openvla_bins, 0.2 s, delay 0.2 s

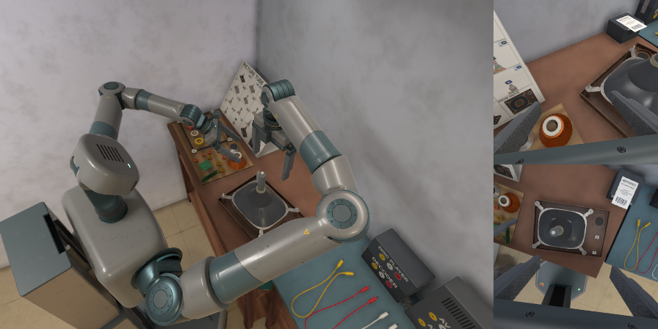R 75 -6 962, -2 65 76, 63 60 -50, 128. L -41 -68 1332, 70 49 52, 3 71 -70, 128. Base. Camera 1144, 2 -65 -76

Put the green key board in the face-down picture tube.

128 128 128 128 128 128 255 112 141 131 117 93 132 255 128 128 128
